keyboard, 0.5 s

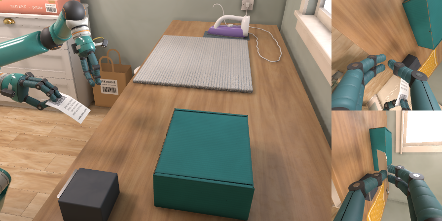R -329 417 742, 96 25 -16, 24 -97 -4, 0, tips 0 -6 145, 12 7 146, -12 7 146. L -235 426 880, 28 86 -42, 49 -51 -71, 3, tips 0 11 145, 12 -10 146, -12 -10 146. Base. Camera 1382, 0 53 85, 100 0 0

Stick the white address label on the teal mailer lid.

B 3 0 0.0
